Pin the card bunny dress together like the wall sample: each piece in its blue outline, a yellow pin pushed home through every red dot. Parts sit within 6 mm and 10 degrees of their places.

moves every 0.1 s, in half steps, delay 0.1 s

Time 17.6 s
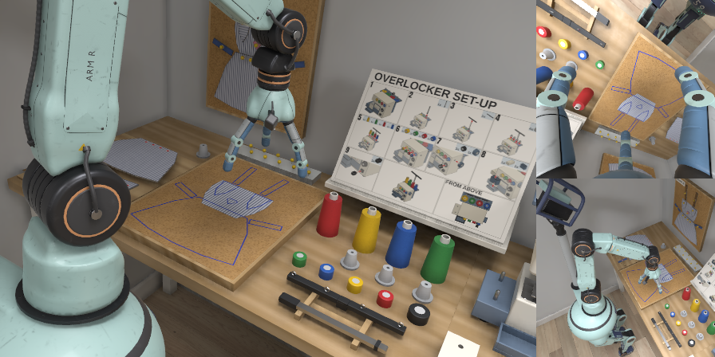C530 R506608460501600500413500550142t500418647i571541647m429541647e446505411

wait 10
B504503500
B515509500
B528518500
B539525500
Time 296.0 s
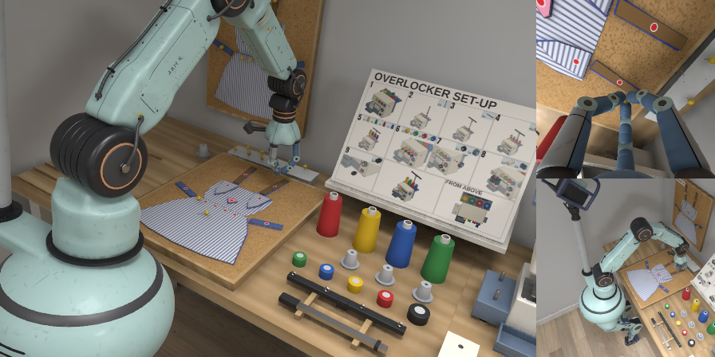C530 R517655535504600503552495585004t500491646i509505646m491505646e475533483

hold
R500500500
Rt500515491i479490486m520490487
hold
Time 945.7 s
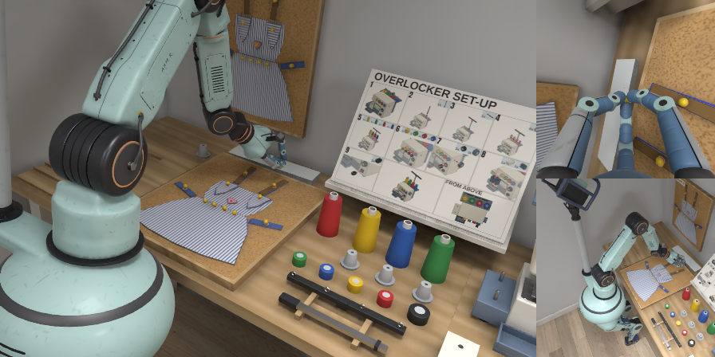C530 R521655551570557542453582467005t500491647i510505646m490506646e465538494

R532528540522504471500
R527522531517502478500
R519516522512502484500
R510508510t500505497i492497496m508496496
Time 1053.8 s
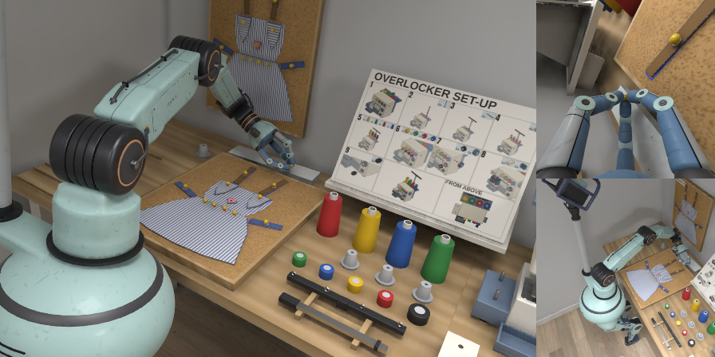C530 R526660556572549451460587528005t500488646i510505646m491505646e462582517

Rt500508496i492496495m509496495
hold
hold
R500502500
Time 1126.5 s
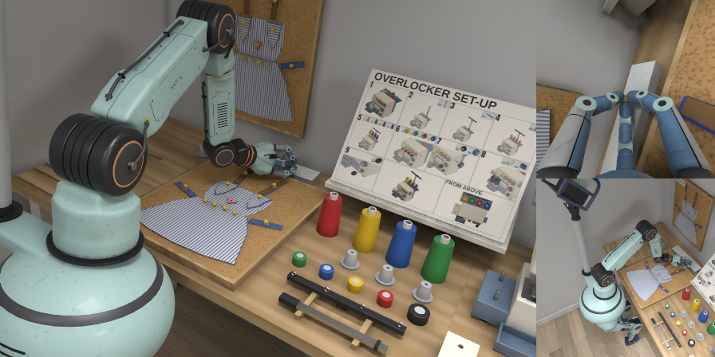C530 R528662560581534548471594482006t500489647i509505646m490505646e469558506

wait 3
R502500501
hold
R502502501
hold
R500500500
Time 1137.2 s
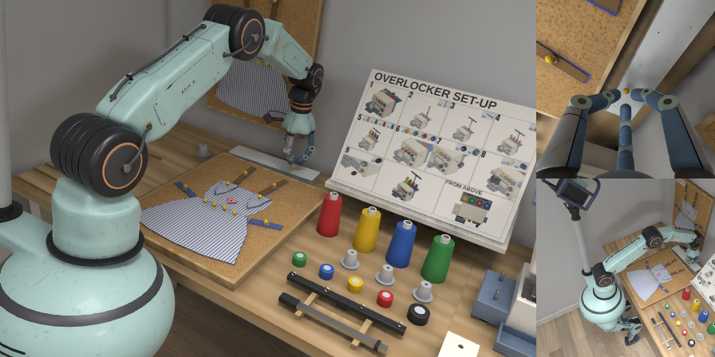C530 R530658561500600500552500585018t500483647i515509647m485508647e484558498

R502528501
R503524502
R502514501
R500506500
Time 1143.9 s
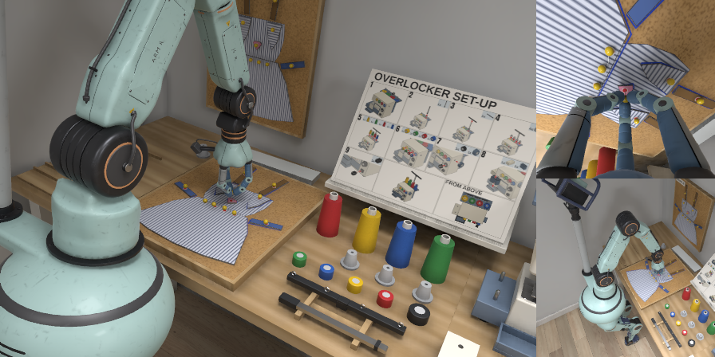C530 R488659511503600507552493585005t500489646i509506646m490505647e463520472

hold
hold
Ri492495496m510496495
hold
hold
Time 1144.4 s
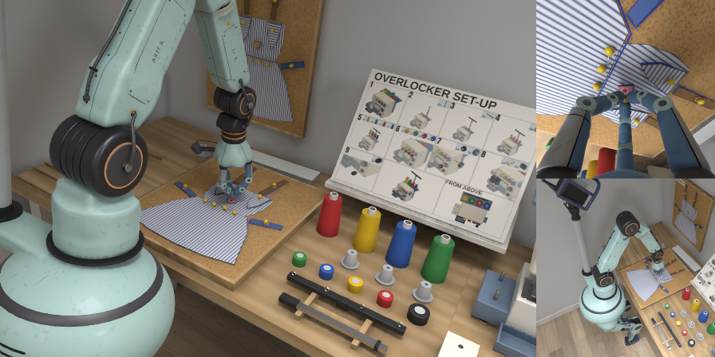C530 R488659511503600507552493585005t500489646i510506647m491505647e463520473

hold
hold
Rt500508496i487494492m512494493
Rt500516491i477488484m522488484
Rt500525484i468482472m532482472
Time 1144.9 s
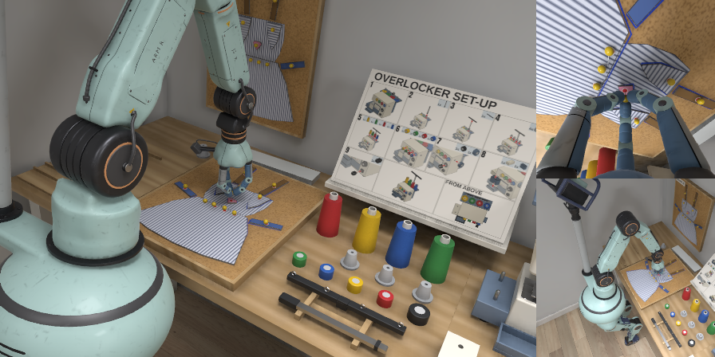C530 R488659511503600507552493585005t500490646i509505646m491505647e463520473

Rt500526483i467482471m533482471
Rt500525483i468482471
hold
hold
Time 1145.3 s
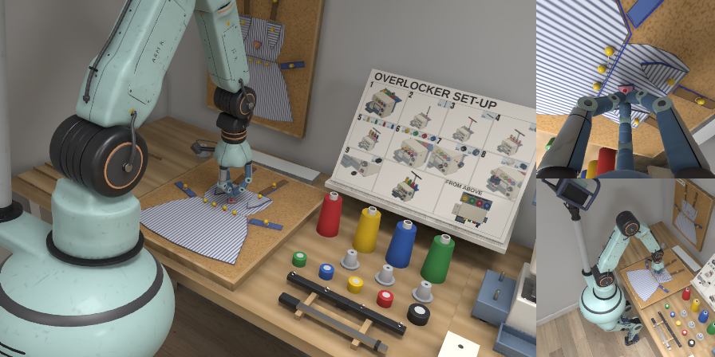C530 R488659511503600507552493585002t500492645i508505646m492504646e463520473

hold
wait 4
R500498500
hold
hold
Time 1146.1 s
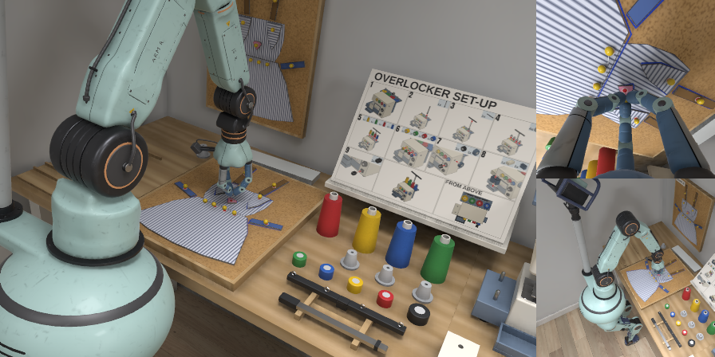C530 R488659511503600507552493585002t500492645i508505646m492504646e463520472

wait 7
Rt500523484m533483471
hold
hold
hold
hold
hold
hold
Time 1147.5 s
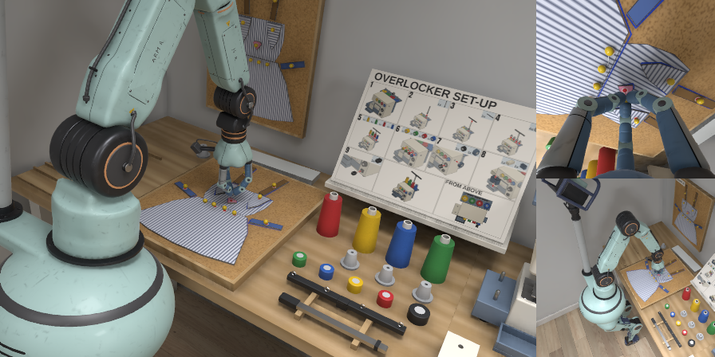C530 R488659511503600507552493585002t500492645i508505646m492505646e463520472

hold
Ri467483471
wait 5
Rm534484470
hold
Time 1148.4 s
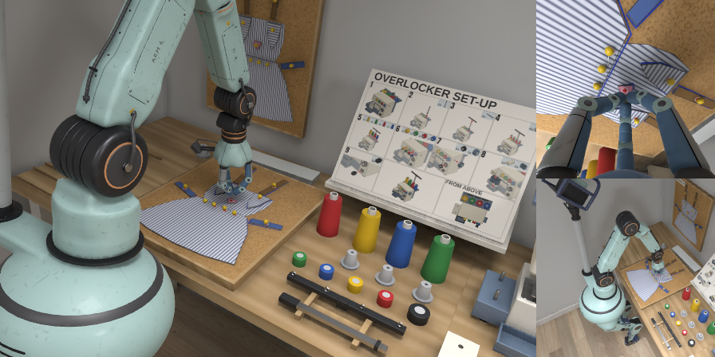C530 R488659511503600507552493585002t500492645i508505646m492505646e463520472

hold
hold
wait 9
Rt500522486i467483470
hold
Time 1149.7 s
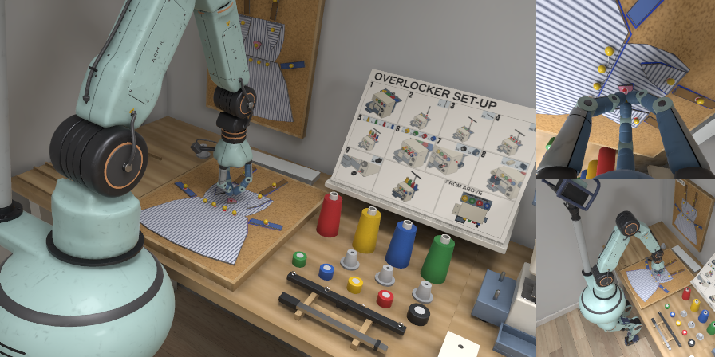C530 R488659511503600507552493585002t500492645i508505646m492505646e463520472

hold
hold
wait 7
R500498500
hold
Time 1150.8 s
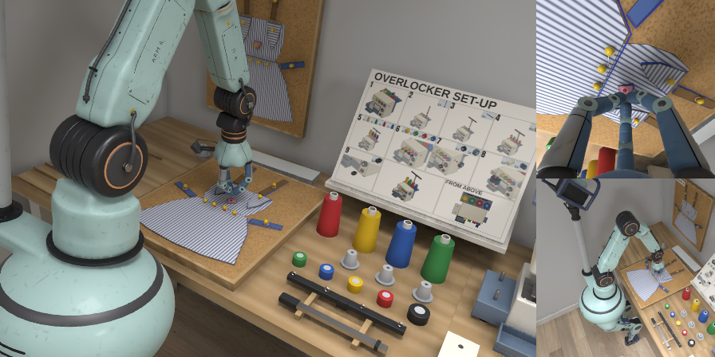C530 R488659511503600507552493585002t500492645i508505646m492505646e463519472

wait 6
Rt500517490i471487477m529487477
R500498500t500512493i476490483m524490483
Rt500509496i480492487m521492487
Rt500507497i482493489m518494489
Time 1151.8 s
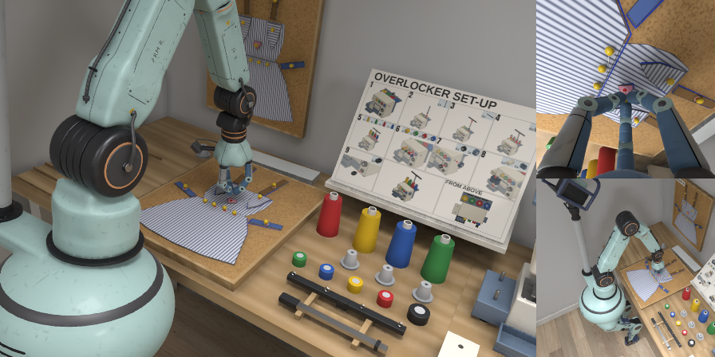C530 R488658511503600507552493585003t500491645i508506646m492505646e463519472

Rt500505497i484494490m516495490
Rt500505498i486495492m515495492
Rt500504498i487495493m514496492
Rt500504498i488495493m513496493
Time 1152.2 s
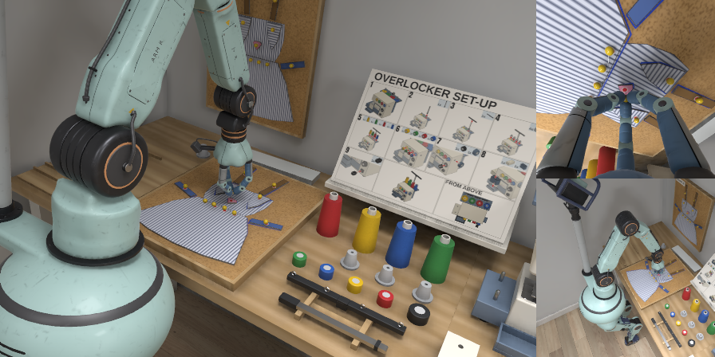C530 R488658511503600507552493585004t500490646i509506646m491505646e463519472

Rt500503498
Ri488496494m512497494
Ri489496494
Rt500503499
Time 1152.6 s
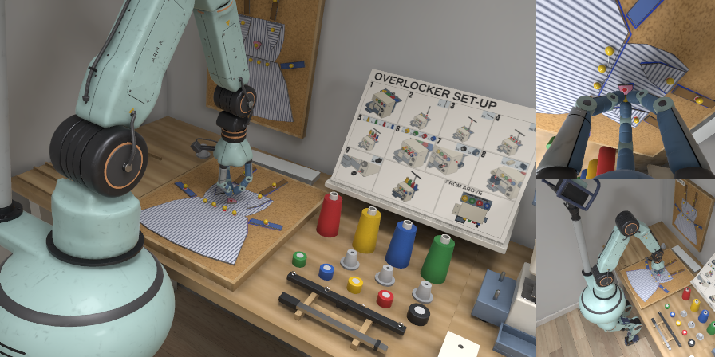C530 R488658511503600507552493585005t500489646i509506646m491505646e463519472

Rm511497494
R502500501496500502500
R502500501495500504500
R502500501496500505500
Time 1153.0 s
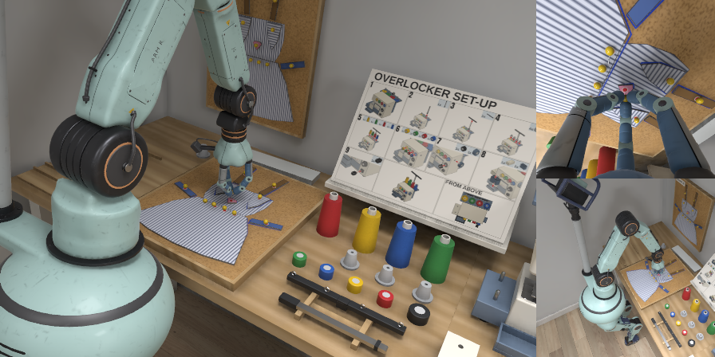C530 R488658511502600505552495585005t500489647i509506646m491505646e463520473

hold
hold
hold
hold
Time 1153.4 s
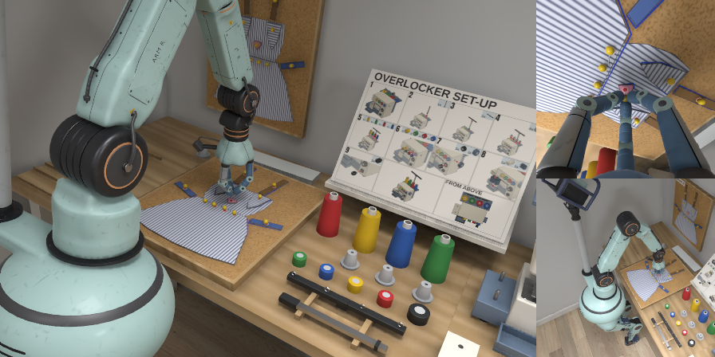C530 R488658511500600504552496585005t500489647i509506646m492505646e464520473

R500502500
hold
hold
hold
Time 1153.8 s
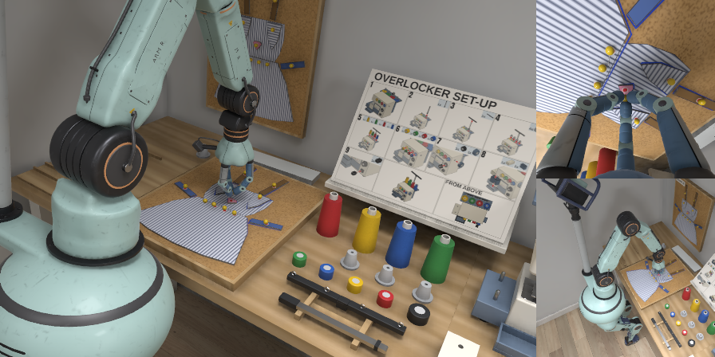C530 R488658511500600504552496585003t500489647i507505645m493505645e464520473

Rt500505498i496496498m504496498
hold
Ri497497498
Rt500505497i495497497m505496497
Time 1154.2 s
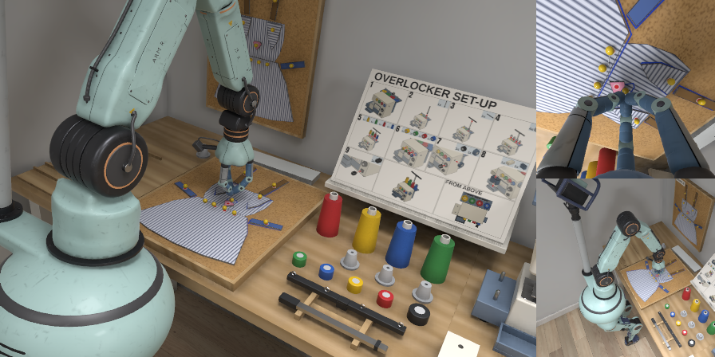C530 R488658511500600504552496585000t500491646i506503645m495503645e464520473

Ri494497497
hold
Rm506497497
hold
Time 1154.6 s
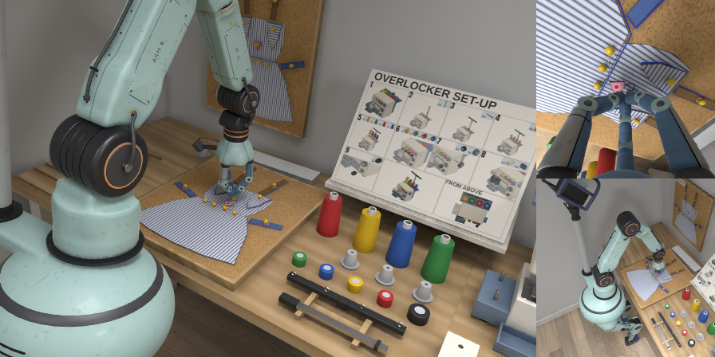C530 R488658511500600504552496585000t500491646i506503645m494503645e464520473

hold
R499492502t500502499i499500499m501499499
R496486502t500500499i501501500m499500500
R496484502t500495500i506504501m494503501
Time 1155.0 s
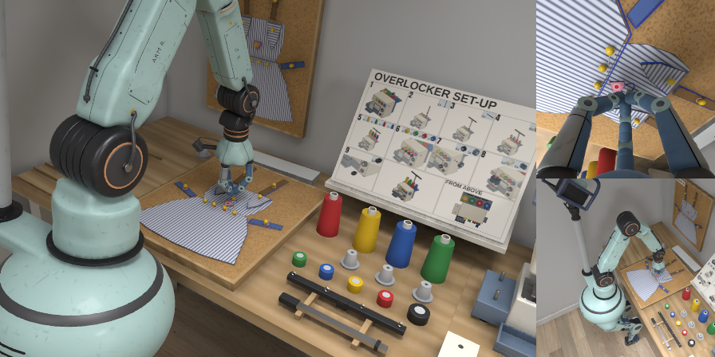C530 R488657511500600504552496585000t500491646i507503645m494503645e463519472

R496486502t500491500i510506501m489506501
R499492502t500490501i510506501m489506501
hold
Ri503502501m497502501
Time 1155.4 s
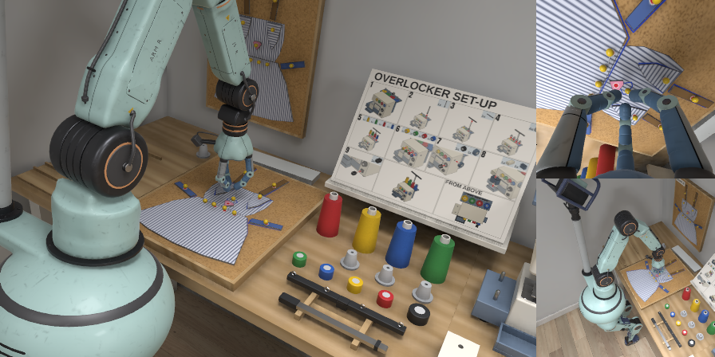C530 R487655512500600504552496585020t500482646i516509646m484508646e462518471

R500500500
hold
hold
R510506510498500499500t500501500i498499499m502499499
R521514519t500505498i493496497m506497497
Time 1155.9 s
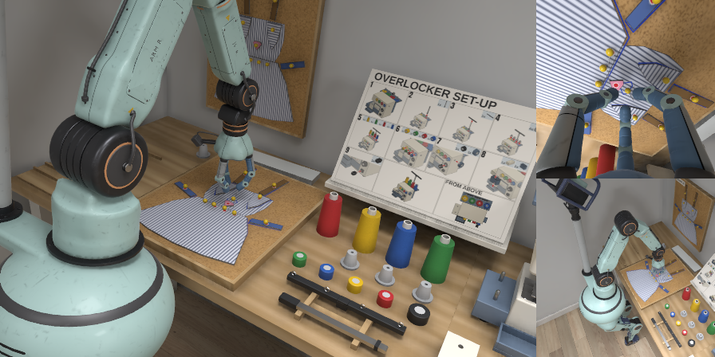C530 R488655512500600504552497585024t500480647i517510647m483509647e462519472

R526520525496500499500t500501500i499499500m501500500
R528518526494500501500t500503499i496498499m504498499
R524518524t500504498i494497497m506497497
R521514519498500499500t500499500i499500500m500500501
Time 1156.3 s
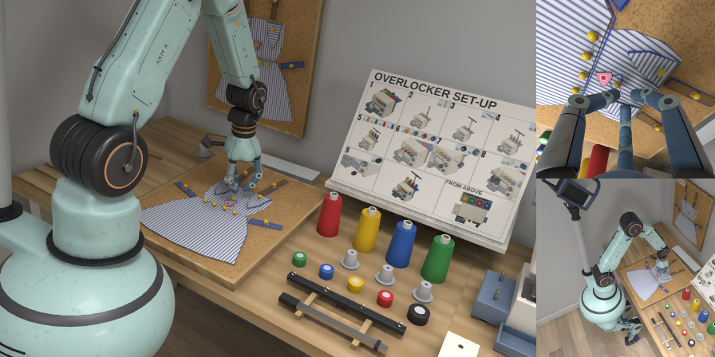C530 R494660518500600501552499586014t500484645i513507645m487507645e467524477

R511508511t500502500i497498499m502499499
R504502505t500497502i503502502m497502502
R502500501500500500500t500502500i498499499m503499499
R500500500t500501501i502501502m499501502
